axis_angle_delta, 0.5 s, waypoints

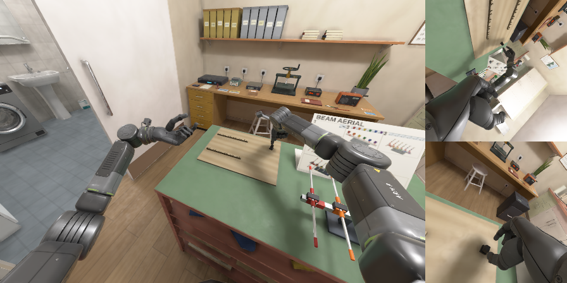R 643 -496 70, 0 0 -100, 61 -79 0, 17, tips 15 24 124, 15 69 125, 6 44 75, -10 40 66, -21 39 60. L 559 -36 296, -9 -76 64, 7 64 77, 21, tips 15 -22 124, 15 -72 126, 6 -44 74, -10 -40 66, -21 -39 59. Base. Head -12 36. Camera 93 -20 556, 77 -17 -61, -21 -98 0

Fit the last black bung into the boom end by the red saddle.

right position: -0.1 0.1 -3.0; gripper: 0.8; thumb: 0.1 0.6 -0.1; index: 0.0 -0.5 -0.1; middle: 0.0 -0.1 -0.1; ring: 0.0 0.0 -0.1; little: 0.0 0.0 -0.1
left position: -0.1 -0.1 0.0; rotation: 0.83 -0.42 0.36 0.1; gripper: 2.1; thumb: 0.0 0.0 0.0; index: 0.0 0.0 0.0; middle: 0.0 0.1 -0.1; ring: 0.0 0.0 0.0; little: 0.1 0.0 -0.1
base: 0.0 0.0 0.0
